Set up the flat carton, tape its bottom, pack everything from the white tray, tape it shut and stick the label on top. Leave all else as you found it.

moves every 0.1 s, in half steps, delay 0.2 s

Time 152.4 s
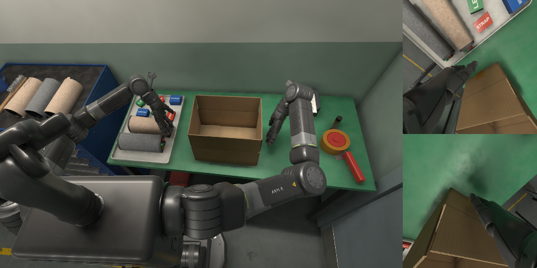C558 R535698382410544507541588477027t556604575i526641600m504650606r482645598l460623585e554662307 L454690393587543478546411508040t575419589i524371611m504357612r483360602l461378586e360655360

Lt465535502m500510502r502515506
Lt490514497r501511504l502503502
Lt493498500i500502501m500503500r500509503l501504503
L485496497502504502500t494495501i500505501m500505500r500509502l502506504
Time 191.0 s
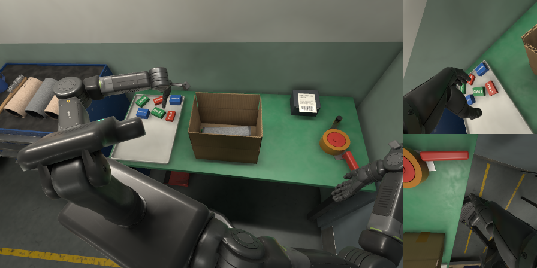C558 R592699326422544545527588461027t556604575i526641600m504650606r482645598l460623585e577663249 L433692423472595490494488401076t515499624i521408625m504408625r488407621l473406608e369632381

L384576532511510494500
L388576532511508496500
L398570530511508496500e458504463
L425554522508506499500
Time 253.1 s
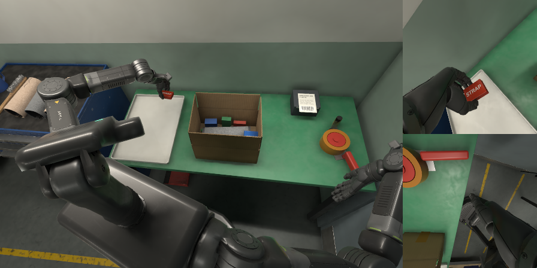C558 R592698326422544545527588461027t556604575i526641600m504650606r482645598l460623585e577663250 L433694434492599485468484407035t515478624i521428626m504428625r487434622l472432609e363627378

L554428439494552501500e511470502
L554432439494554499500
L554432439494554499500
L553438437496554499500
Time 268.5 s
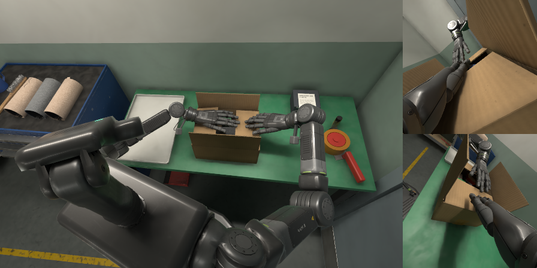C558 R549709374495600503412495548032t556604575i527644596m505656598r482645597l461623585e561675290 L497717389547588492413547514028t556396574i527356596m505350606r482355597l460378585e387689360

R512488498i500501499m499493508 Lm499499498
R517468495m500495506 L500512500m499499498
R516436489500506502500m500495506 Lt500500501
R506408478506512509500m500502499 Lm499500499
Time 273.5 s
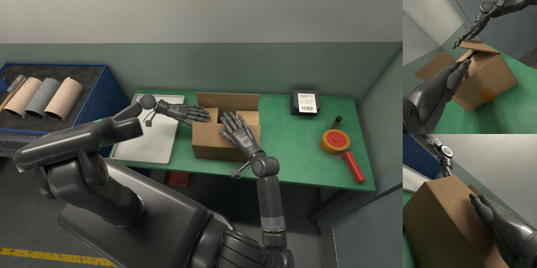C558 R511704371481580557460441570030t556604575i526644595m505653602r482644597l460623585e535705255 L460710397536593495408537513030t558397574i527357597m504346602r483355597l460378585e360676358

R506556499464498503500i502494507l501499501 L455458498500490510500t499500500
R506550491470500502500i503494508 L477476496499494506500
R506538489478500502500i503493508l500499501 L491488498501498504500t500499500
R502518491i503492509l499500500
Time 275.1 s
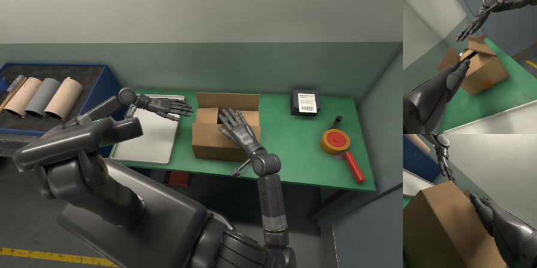C558 R511695369482579559458440568028t556604575i527640601m505653602r482644597l460624585e536704256 L444700397528596499404528504030t556396574i527357597m504346602r483355597l460378585e346663355

Ri500502497l500501499
Ri500500499
R504500497
Rl499501498
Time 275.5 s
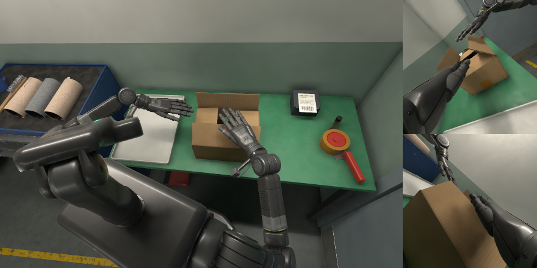C558 R511695370482579559459440568030t556604575i527644597m505653602r482644597l461622586e536704256 L444700397528596499404528504030t556396574i527357597m504346602r483355597l460378585e346663355

hold
hold
R502486500l500501499
R502470500
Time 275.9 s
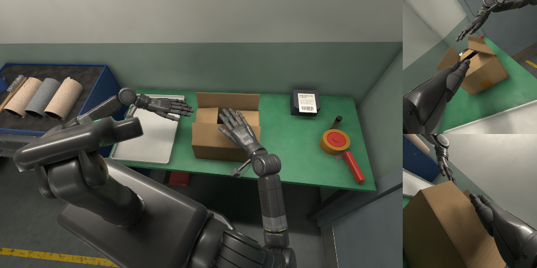C558 R511695369482579559459440568030t556604575i527643596m505653602r482644597l460622586e536704256 L444700397528596499404528504030t556396574i527357597m504346602r483355597l460378585e346663355

R502444500l500502498e505496528
R502430498l500502498e509494537
R502436498e511492535
R502454500e511492526
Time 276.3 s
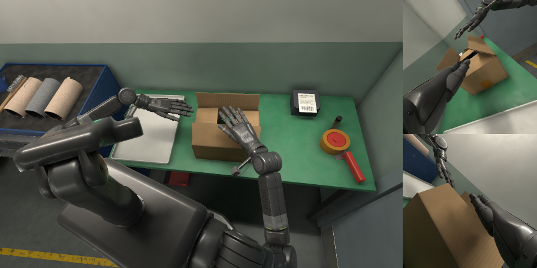C558 R511690369482579559459440568030t556604575i527643596m505653602r482644597l460623585e537704259 L444700397528596499404528504030t556396574i527357597m504346602r483355597l460378585e346663355

R502476500 L502498500
R502490500l500499500
Rl500499501
Rl500499501
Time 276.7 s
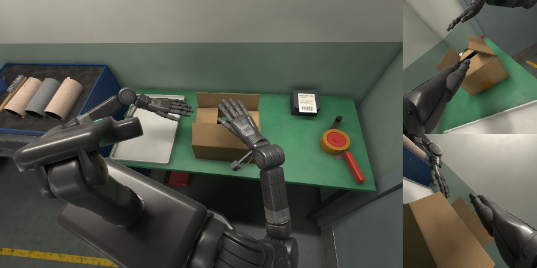C558 R511680370482579559459440568030t556604575i527643596m505653602r482644597l460624584e539702264 L444700397528596499404528504030t556396574i527357597m504346602r483355597l460378585e346663355

hold
Rt503498501i499499503m500500501
Rt518481512i498491511m500494507r500498503
Rt521453530i496478520m499478517r502491510l502497504
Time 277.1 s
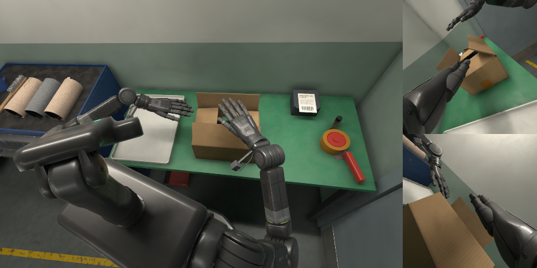C558 R511680369482579559459440568030t556604575i527643596m505653602r482644597l460623585e539702264 L444700397528596499404528504030t556396574i527357597m504346602r483355597l460378585e347663355

Rt500424544i495468523m499468520r503481516l505493508
Rt457409540i496476515m499462515r504468520l509487514
Rt445427522i498483508m500473508r503474514l509485513
Rt457456505r502483507l507488509
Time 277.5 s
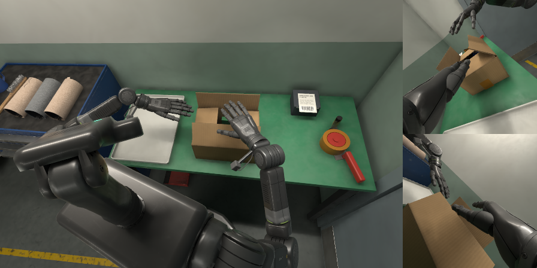C558 R511680369482579559459440568059t572548611i522616620m504628620r485631610l464619590e539702264 L444700397528596499404528504030t556396574i527357597m504346602r483355597l460378585e347663355

Rt481480497m500495501r501492503l503494504
Rt489493498l501498502
R509496494498502502500t493506500i500497500m500494500r500493501l501496503
R524494485495508505500t495511501i500492500m500489500r500488500l501492505 L502498498
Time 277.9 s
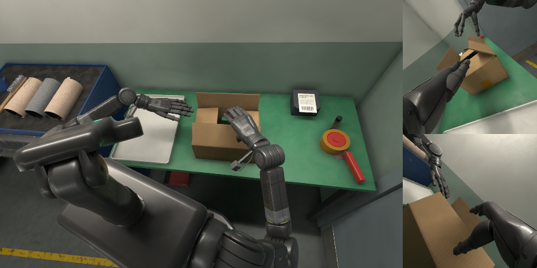C558 R511680369482579559459440568096t521489624i521602625m504607626r487608621l471604602e539702264 L444700397528596499404528504030t556396574i527357597m504346602r483355597l460378585e347663355

R549490470490518510500t499512501i500492500m500489500r500489500l501492504 L501498494
R577486455485530515500t500512500m500489500r500489500l501492504 L498498490
R599486442481538520500t500511500i500493499m500488500r500488500l501492503e510496455 L498498488
R606490437479544520500t500511500i500491500m500488500r500488500l500492503e507496454 L496498489
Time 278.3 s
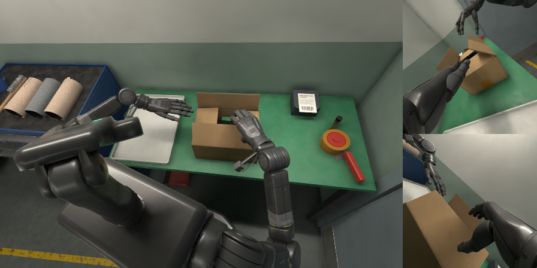C558 R517679366483581557468441574079t515500625i521592626m504596626r487596622l472597606e540702262 L443700397528596499404528504030t556396574i527357597m504346602r483355597l460378585e346663355

R607498433475546519500t500513500i500491500m500488500r500488500l500488502e510494455 L496498489
R603508433475546517500i500490500m500489500r500490500l500487501 L496498489
R604518435474546515500t500502500i500491500m500495500r500495500 L496498489
R600526436472546513500t500502500i500496500m500496500r500496500l500498499 L496498489
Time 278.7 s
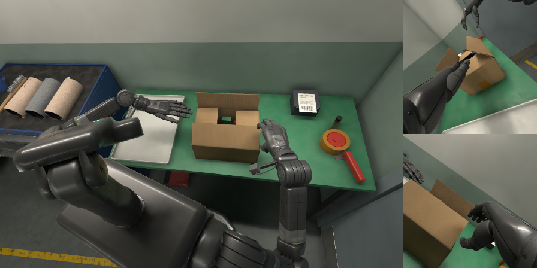C558 R538678353487586549499451587053t515514625i521583626m504581626r487581622l472584610e542701252 L442700395528596499404528504030t556396574i527357597m504346602r483355597l460378585e345662354

R597532435472548512500i500498499l500499499 L496498489
R595536433473548509500t500511498i500495499m500496499e502494467 L496500491
R595540431473548509500t500501500i500498500m500499500e498496470 L496500491
R595540431475550509500 L496500489
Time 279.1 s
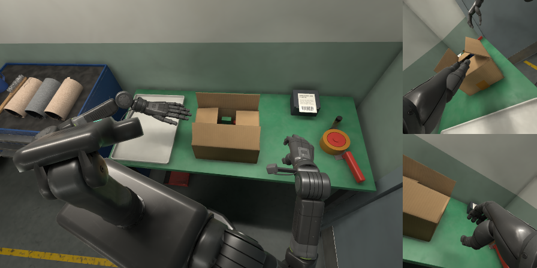C558 R557684339492593536532468589043t515518625i521576625m504576626r487576622l472578609e544699244 L441700392528596499404528504030t556396574i527357597m504346602r483355597l460378585e343660353

R594538429477550506500i500502500 L496498489
R592538426477550506500m500501500 L496498491
R589538424479552506500 L496498491
R587536424483552507500 L496500491
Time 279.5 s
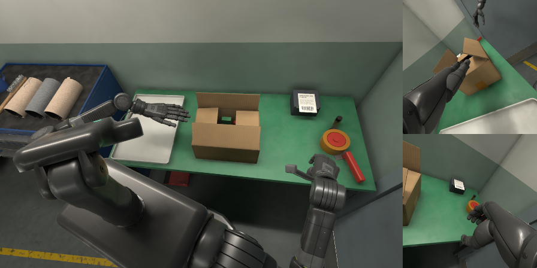C558 R576691324497597523562484577041t515519625i521575625m504575626r487576622l472577609e544698238 L440700390528596499404528504030t556396574i527357597m504346602r483355597l460378585e341658351

R587536422485552507500 L494500491
R585534421485552507500 L494500489
R584536419487554507500 L496500489
R582536419489554506500 L496498491
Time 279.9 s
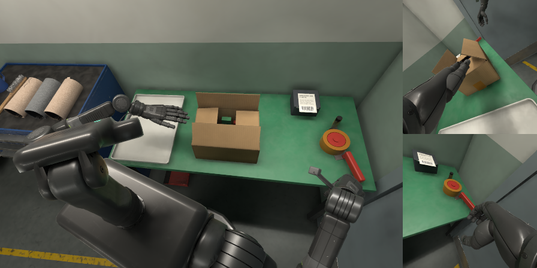C558 R593699308497599513586496551042t515519625i521575625m504575625r487576622l472577609e543697233 L439700388528596499404528505030t556396574i527357597m504346602r483355597l460378585e339656350

R582538417489554504500 L496498491
R580536416488554502500 L494498491
R578536416490554500500 L494500491
R576534416489552498500 L496500491
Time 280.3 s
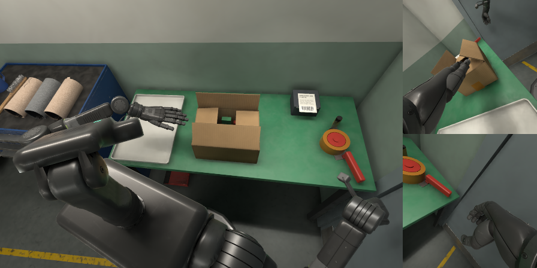C558 R609706291497600506599502516042t515519625i521576625m504575625r487576622l472577609e543697232 L438700386528596499404528505030t556396574i527357597m504346602r483355597l460378585e338653349

R564530429491544496500 L497500493
R546520451493530495500 L497500494
R525512473495518497500
R510504490
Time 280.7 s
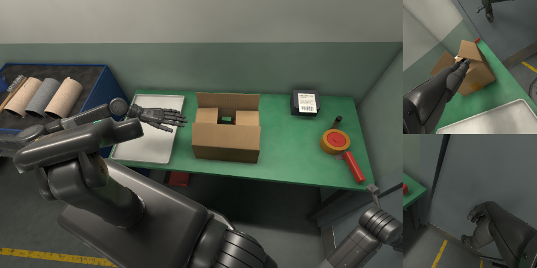C558 R623712275499600501599501483042t515519625i521576625m504576625r487576622l472577609e544696232 L437700384528596499404528504030t556396574i527357597m504346602r483355597l460378585e336651349

hold
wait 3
R501498504 L500500502
hold
R501498504
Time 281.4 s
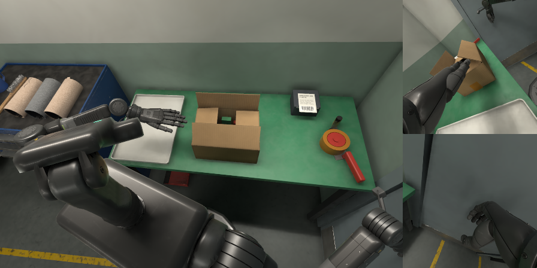C558 R625713273500600500598500478042t515519625i521576625m504576625r487576622l472577609e544696233 L437700384528596499404528505030t556396574i527357597m504346602r483355597l460378585e336650348

hold
L500500502
hold
B500501501
B501506510
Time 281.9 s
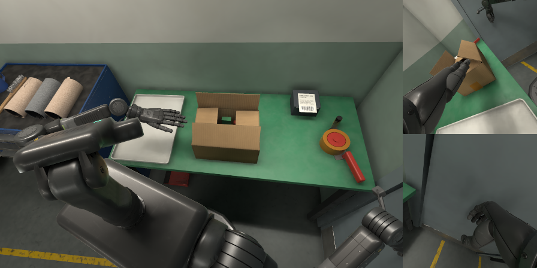C558 R625713273500600500598500478042t515519625i521576625m504576625r487576622l472577609e545696233 L437700384528596499404528505030t556396574i527357597m504346602r483355597l460378585e336650348

B501517526
B502528543
B502537556
R491494506 B503542563
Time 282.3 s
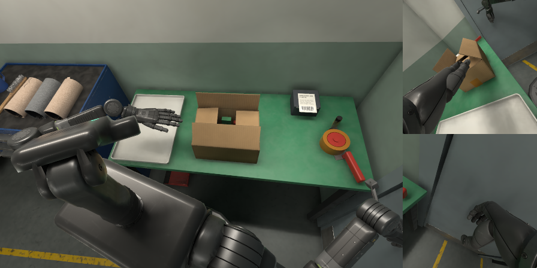C558 R622714284499600500599501483042t515519625i521576625m504576625r487576622l472577609e544696238 L429699385527596500404527500030t556396574i527357597m504346602r483355597l460378585e331650346

L496500503 B502543565
B502538559
B502531548
B501521532
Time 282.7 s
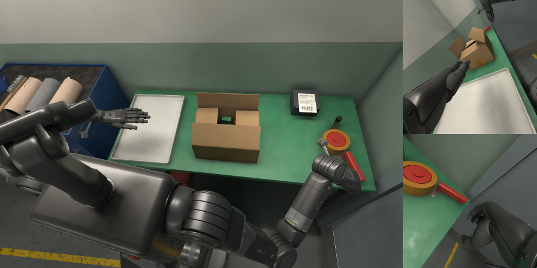C558 R600713325500600500600500502042t515518625i521576625m504576625r487576622l472577609e534696263 L392700389528596505406528482030t556396574i527357597m504346602r483355597l460378585e306650332

B500509515
R506502499
hold
hold
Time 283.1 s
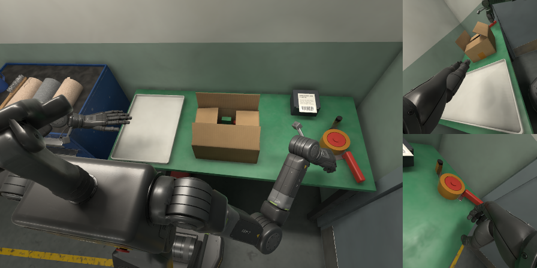C558 R589713341500600500599500510042t515518625i521576625m504576625r487576622l472577609e527696277 L376700387527596507408528474030t556396574i527357597m504346602r483355597l460378585e292650321

hold
hold
hold
hold
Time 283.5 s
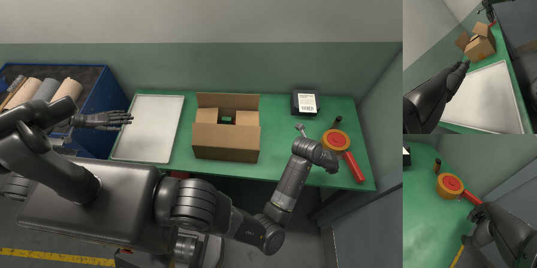C558 R591713340500600500600500510042t515518625i521576625m504576625r487576622l472577609e527696276 L378700387527596508407528474030t556396574i527357597m504346602r483355597l460378585e293650321

hold
R517500505
R536500509
R566498516
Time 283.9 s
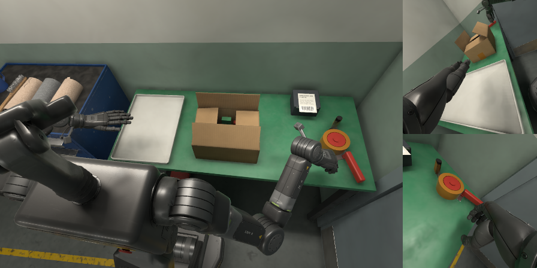C558 R591713340500600500599500510042t515518625i521576625m504576625r487576622l472577609e527696276 L377700387527596508407528474030t556396574i527357597m504346602r483355597l460378585e293650321

R592500521
R610498524
R617500527
R615498527
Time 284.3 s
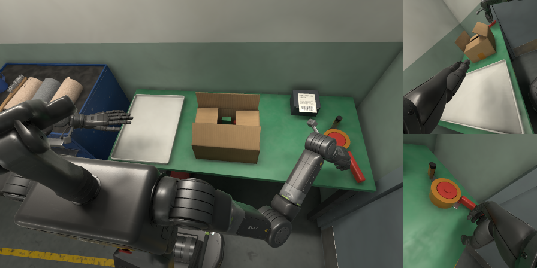C558 R605713343499600500599501510042t515518625i521576625m504576625r487576622l472577609e533692281 L377700387527596508407528474030t556396574i527357597m504346602r483355597l460378585e293650321

R608498524
R583496517
R553498512
R526498507
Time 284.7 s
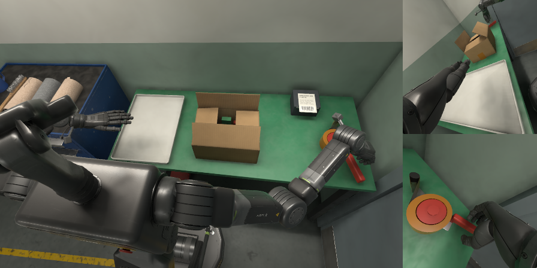C558 R627714348499600500599501510042t515518625i521576625m504576625r487576622l472577609e543680293 L378700387527596508407528474030t556396574i527357597m504346602r483355597l460378585e293650321

hold
R500496500
hold
hold
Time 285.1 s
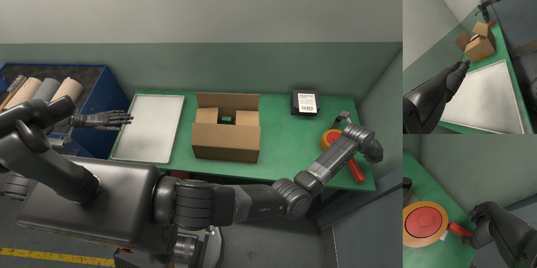C558 R632714349499600500599501510042t515518625i521576625m504576625r487576622l472577609e546675298 L378700387527596507407528474030t556396574i527357597m504346602r483355597l460378585e293650321

hold
R500512500t500501500r500499500
R500528500i500499500m500499500
R500548500
R500560500
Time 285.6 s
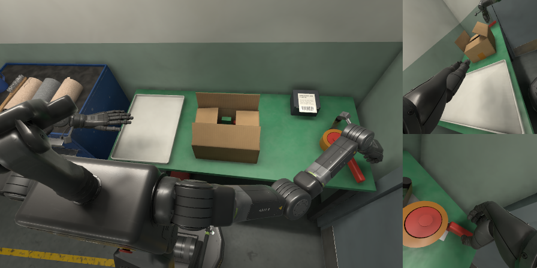C558 R632715349500600500599500510042t515519625i521576625m504576625r487575622l472577609e546676298 L378700387527596507407528474030t556396574i527357597m504346602r483355597l460378585e293650321

R500558500
R500546500
R500528500
R498518500
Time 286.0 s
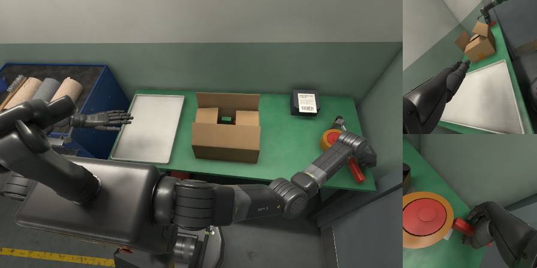C558 R633726349499600500599501510040t515519625i521575625m504575625r487575622l472577609e545677299 L378700387527596507407528474030t556396574i527357597m504346602r483355597l460378585e293650321

R498506500
R498502500
hold
hold
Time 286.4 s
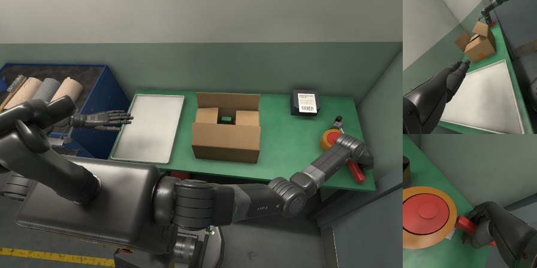C558 R632730348500600500599500510040t515519625i521575625m504575625r487575622l472577609e544678300 L378700387527596507407528474030t556396574i527357597m504346602r483355597l460378585e293650321

hold
hold
R498496500
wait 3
R500498500t500505500i500496500m500495500r500495500l500494500
hold
Rt500505500i500496500m500495500r500495500l500494500
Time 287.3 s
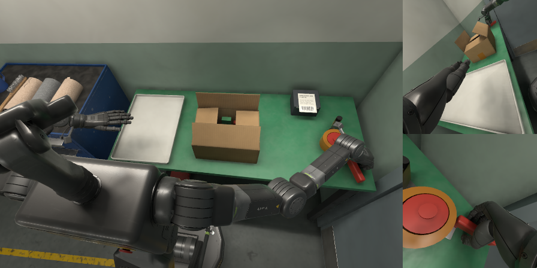C558 R632729348500600500599500510040t515519625i521575625m504574625r487575622l472577609e544678300 L378700387527596507407528474030t556396574i527357597m504346602r483355597l460378585e293650321

Rt500505500i500496500m500495500r500494500l500495500
Rt500505500i500496500m500495500r500494500l500495500
Rt500505500i500496500m500495500r500494500l500495500
Rt500505500i500496500m500495500r500494500l500495500
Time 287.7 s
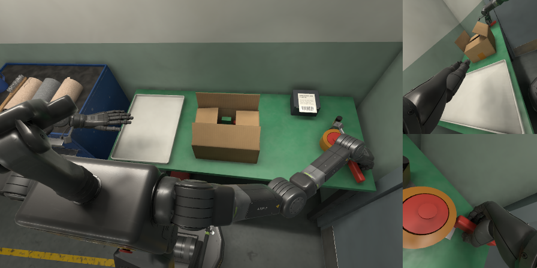C558 R632729348500600500599500510028t515526625i521569625m504568625r487567622l472569609e544678300 L378700387527596507407528474030t556396574i527357597m504346602r483355597l460378585e293650321

Rt500500499i500496500m500495500r500494500l500495500
Ri500496500m500494499r500499500l500496500
Ri500496500m500500499l500496500
Rt500501500i500495500l500496500
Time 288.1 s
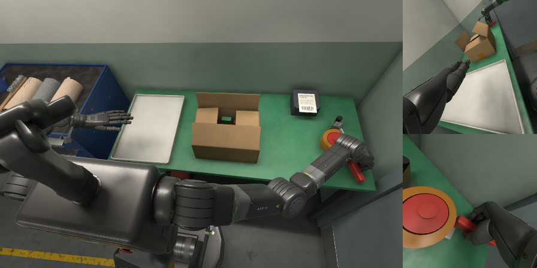C558 R632729348500600500599500510021t515527625i521564625m504562626r487561622l472563609e544678300 L378700387527596507407528474030t556396574i527357597m504346602r483355597l460378585e293650321

R498498500t500501500i500495500l500496500
Rt500502500i501500500r500499499l501498500
Rt501516496i500494498m500496499r500497499
Rt503531489i499487494m500492497r501496499
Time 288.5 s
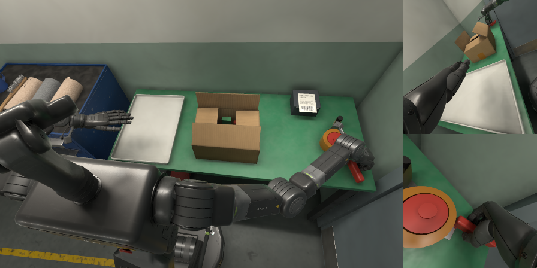C558 R633729348500600500599500510021t515526625i521560626m504563625r487562622l472559609e544678300 L378700387527596507407528474030t556396574i527357597m504346602r483355597l460378585e293650321

Rt504539483i499481491m501490496r501496499l500499500
Rt504536483i499481491r501495498
Rt504537483i499479491m501490496l500498500
Rl501497499
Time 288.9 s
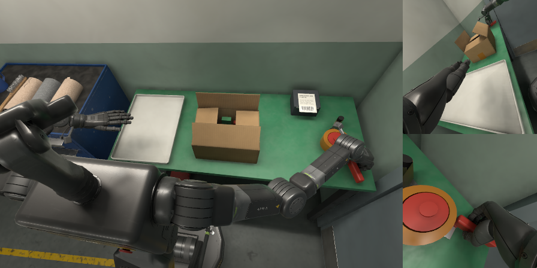C558 R632730348500600500599501510016t516530624i521560625m504561624r488560621l472559609e544678300 L378700387527596507407528474030t556396574i527357597m504346602r483355597l460378585e293650321

hold
hold
R500486502
R500474502502502500500
